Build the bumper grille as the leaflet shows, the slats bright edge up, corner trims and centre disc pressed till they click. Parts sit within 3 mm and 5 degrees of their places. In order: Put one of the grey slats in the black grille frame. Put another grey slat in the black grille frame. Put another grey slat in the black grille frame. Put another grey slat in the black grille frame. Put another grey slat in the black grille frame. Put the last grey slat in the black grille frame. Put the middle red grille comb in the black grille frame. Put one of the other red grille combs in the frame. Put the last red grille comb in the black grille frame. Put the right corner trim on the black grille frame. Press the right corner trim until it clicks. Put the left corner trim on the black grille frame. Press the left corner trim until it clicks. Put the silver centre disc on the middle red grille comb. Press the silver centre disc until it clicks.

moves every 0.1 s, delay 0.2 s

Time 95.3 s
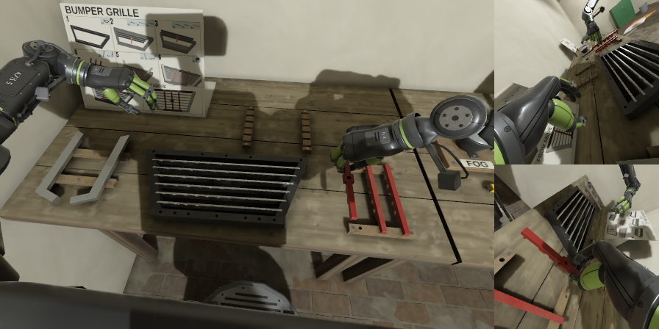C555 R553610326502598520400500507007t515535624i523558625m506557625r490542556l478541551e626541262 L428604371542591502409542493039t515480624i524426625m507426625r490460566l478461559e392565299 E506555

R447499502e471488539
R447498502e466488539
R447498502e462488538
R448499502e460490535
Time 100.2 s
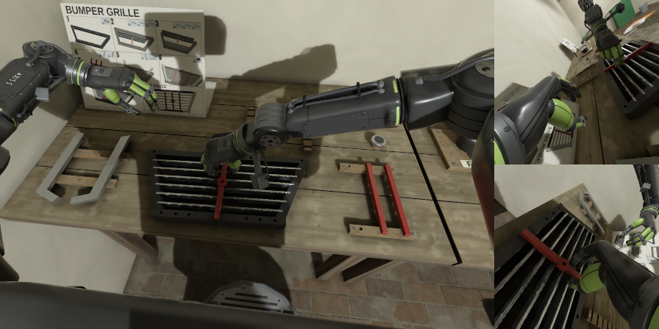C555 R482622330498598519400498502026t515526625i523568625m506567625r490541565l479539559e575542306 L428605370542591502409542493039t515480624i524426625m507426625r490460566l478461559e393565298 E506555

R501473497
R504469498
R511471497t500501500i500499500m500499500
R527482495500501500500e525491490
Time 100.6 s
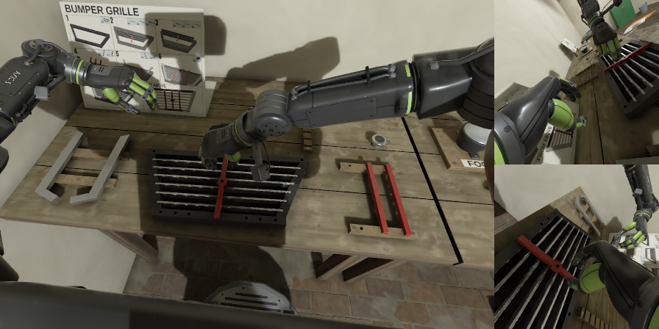C555 R483613329499598519400498502026t515526625i523568625m506567625r490540566l479539559e576537305 L428604370542591502409542493039t515480624i524426625m507426625r490460566l478461559e393565298 E506555

R544495493e538495484
R553501492500501500500e544500479
R555502491e545505475
R556502491500501499500e545508471
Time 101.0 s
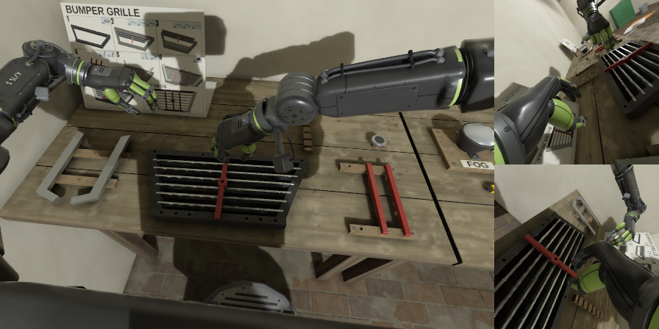C555 R497606328499598519400498503025t515527625i523567625m506567625r490540566l479539559e593533298 L428604370542591502409542493039t515480624i524426625m507426625r490460566l478461559e393565298 E506555

R556503491e543507467
R555503491500501499500
R555503491
R556503491
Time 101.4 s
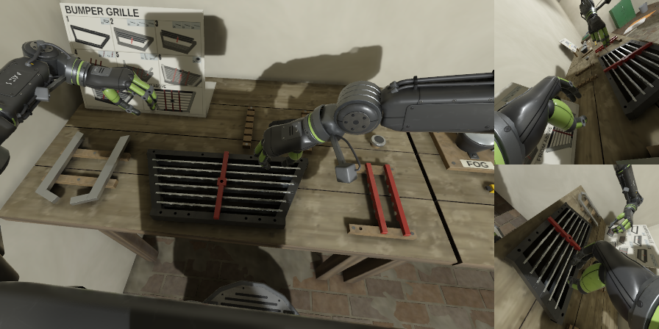C555 R518607325499598520400498505024t515527625i523567625m506566625r490540566l479539559e607535287 L428604370542591502409542493039t515480624i524426625m507426625r490460566l478461559e392565298 E506555

R557503491500501499500e529510457
R556502491e524508458
R555502491500501499500e521510457
R556503492e516510460
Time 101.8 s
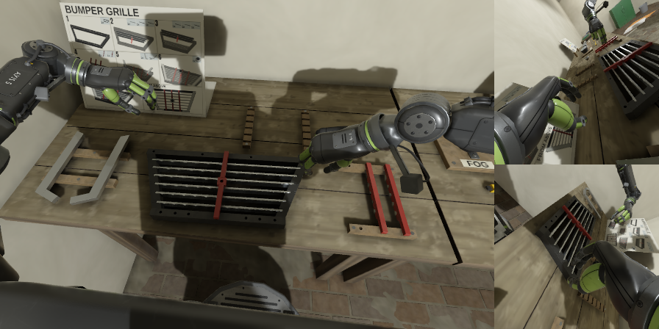C555 R542608322500598520400499506024t515527625i523567625m506566625r490540566l479539559e623540268 L428604371542591502409542493039t515480624i524426625m507426625r490460566l478461559e392565298 E506555

R555504492e512508463
R548507492500501499500
R538512493
R523517496
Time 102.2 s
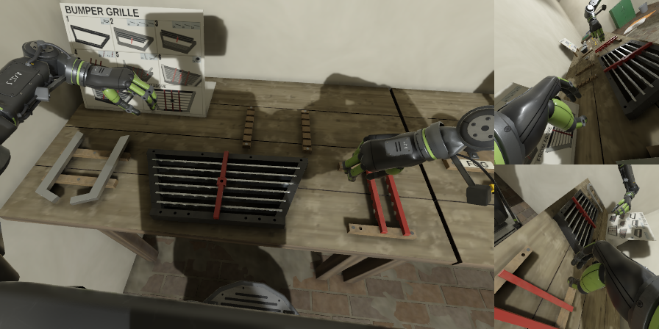C555 R566610319500598521400499507024t515527625i523567625m506566625r490540566l479539559e631544250 L428604371542591502409542493039t515480624i524426625m507426625r490460566l478461559e392565298 E506555

R510518499
R502512500
R500503499
hold
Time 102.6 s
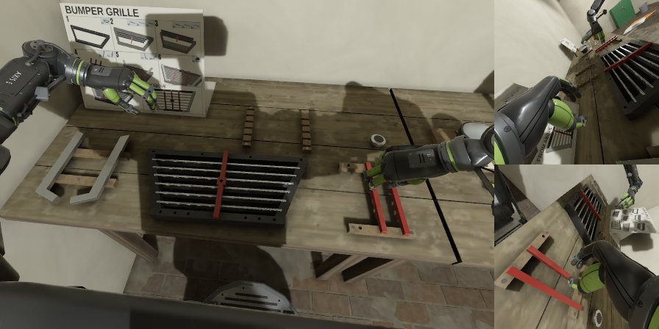C555 R578618318501598520400499508024t515527625i523567625m506566625r490540566l479539559e632547245 L428604371542591502409542493039t515480624i524426625m507426625r490460566l478461559e392565299 E506555

hold
hold
hold
R499499500
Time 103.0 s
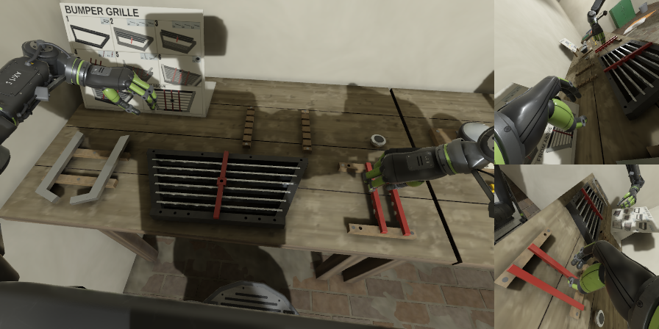C555 R578618318501598521400500508024t515527625i523567625m506566625r490540566l479539559e632547244 L428604371542591502409542493039t515480624i524426625m507426625r490460566l478461559e392565298 E506555

hold
hold
hold
R499505498
R499510498
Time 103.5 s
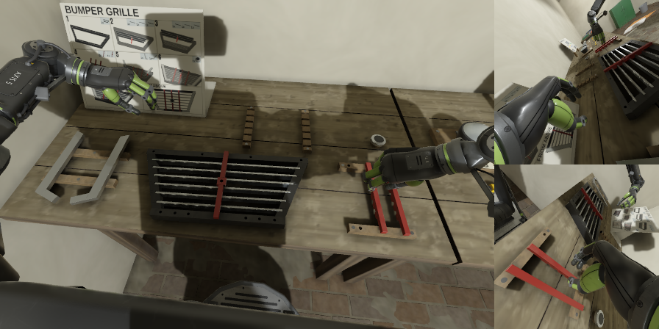C555 R577618318501598521400500508024t515527625i523567625m506566625r490540566l479539559e632547245 L428604371542591502409542493039t515480624i524426625m507426625r490460566l478461559e392565298 E506555

R500512498
R500512498
R500511499
R500510499
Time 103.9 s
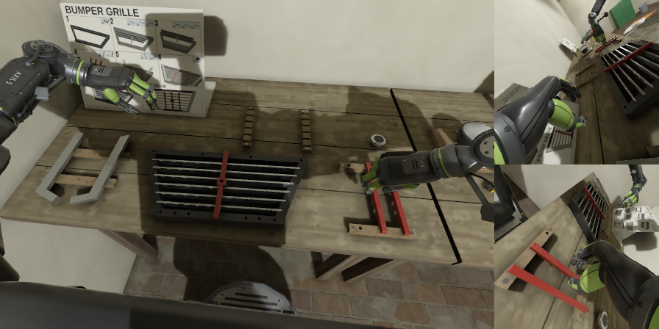C555 R577622317501598521400500508024t515527625i523567625m506566625r490540566l479539559e632548245 L428604371542591502409542493039t515480624i524426625m507426625r490460566l478461559e392565298 E506555

R500505499
hold
hold
Rt500505500i500495500m500495500
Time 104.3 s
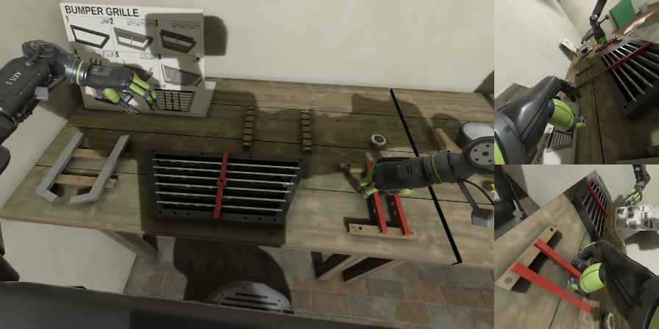C555 R577626317501598521400500508024t515527625i523567625m506566625r490540566l479539559e631549247 L428604371542591502409542493039t515480624i524426625m507426625r490460566l478461559e392565298 E506555

hold
Rt500505500i500495500m500495500
Rt500505500i500495500m500495500
Rt500505500i500495500m500495500
Rt500505500i500494500m500495500
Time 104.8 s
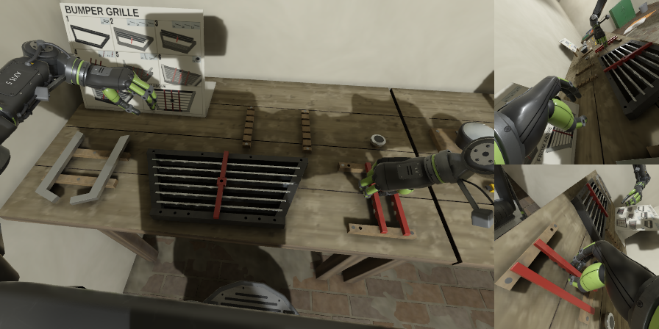C555 R577626317501598521400500508015t515532625i523562625m506562625r490540566l479539559e631549247 L428604371542591502409542493039t515480624i524426625m507426625r490460566l478461559e392565298 E506555

Rt500502499i500499499m500499499
Rt501508497i499497498m500497498r500500499
Rt501514495i499495498m500495497r500500497l500500497
Rt502517494i499492497m500493497
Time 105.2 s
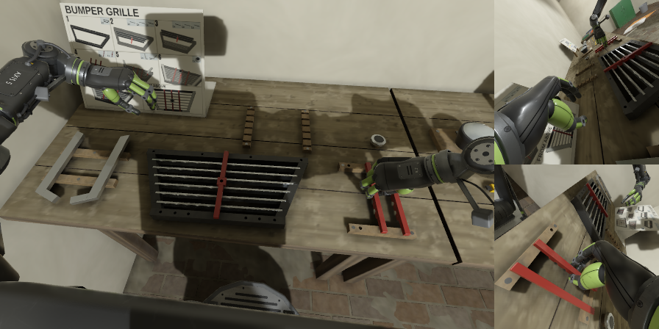C555 R577626317501598521400500508010t515534625i524558626m506558625r490540566l479539559e631549247 L428604371542591502409542493039t515480624i524426625m507426625r490460566l478461559e392565298 E506555

Rr500500497
Rt501515495r500500497l501501498
Rl501501498
Rm499493497r500500497l501501498
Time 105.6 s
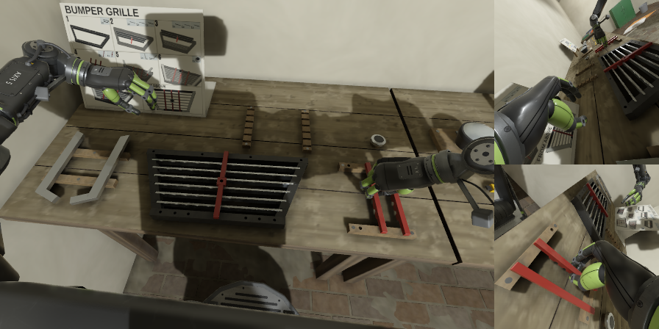C555 R577626317501598521400500508007t515536624i524558625m507558625r490540563l479539557e631549247 L428604371542591502409542493039t515480624i524426625m507426625r490460566l478461559e392565298 E506555

Rl500500498
R500494499r500501497l500500498
R500485499
R499476499t502515495r500501498l500501498
R499470499
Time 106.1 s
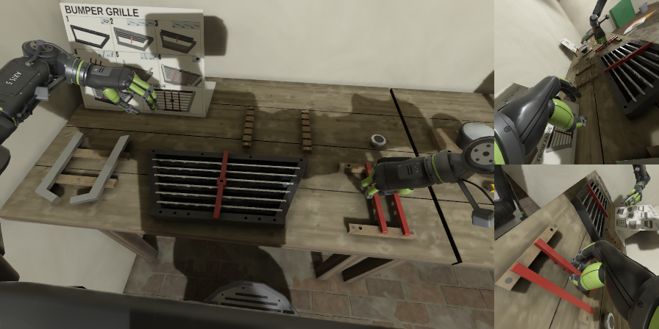C555 R577624317501598521400500508007t515536624i524558625m506558625r490540558l479540553e632548246 L428604371542591502409542493039t515480624i524426625m507426625r490460566l478461559e392565298 E506555

R492471500e499491498
R480476501r500501499l500501499
R467484502
R455493503
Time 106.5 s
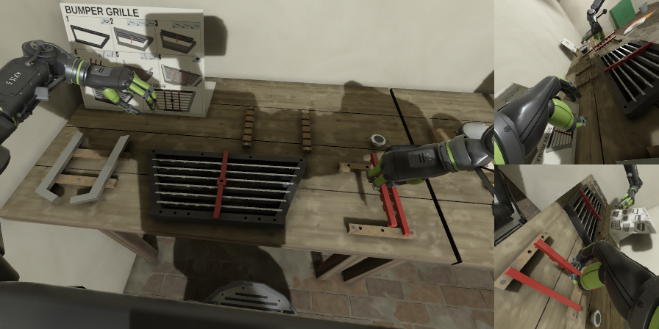C555 R575613318501598521400500508007t515536624i524558625m506558625r490541557l478541551e632546245 L428604371542591502409542493039t515480624i524426625m507426625r490460566l478461559e392565299 E506555

R447497504r499502499e489492537
R444499504e486490541
R445499503e481489544
R445499502501499501500e476489545
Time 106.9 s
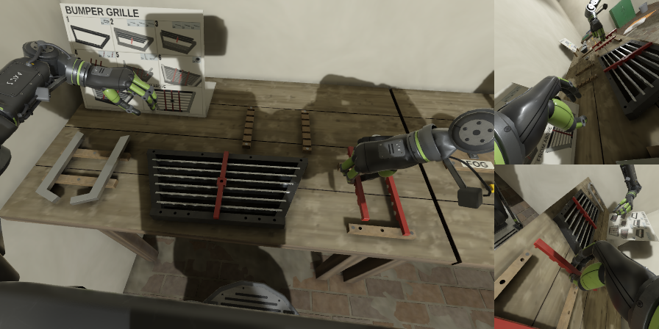C555 R557610319502598520400500508007t515536624i524558625m506558625r490542556l478542551e629543255 L428604371542591502409542493039t515480624i524426625m507426625r490460566l478461559e392565299 E506555

R445498503
R445499503
R445498503
R445498503e458493541
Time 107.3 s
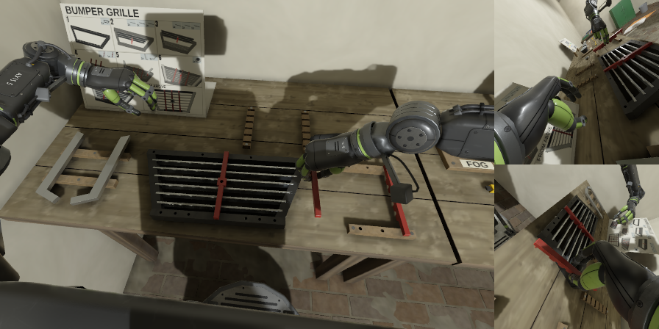C555 R533610320501598521400500507007t515536624i524558625m506558625r490543556l478542551e619538275 L428605371542591502409542493039t515480624i524426625m507426625r490460566l478461559e392565298 E506555

R446499503500500501500e456496537
R447499503e454500533
R447499502
R447498503501499501500
